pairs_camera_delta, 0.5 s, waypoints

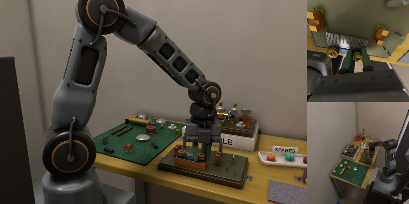R 141 155 728, 1 97 26, 100 1 -5, 22. Base. Camera 1261, -1 -97 -25

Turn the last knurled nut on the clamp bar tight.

position x=+1 y=+0 z=-2 rotation rx=+0.3 ry=+51.9 rz=+13.5 grip=+15 | base forward=+0 left=+0 turn_left=+0.0
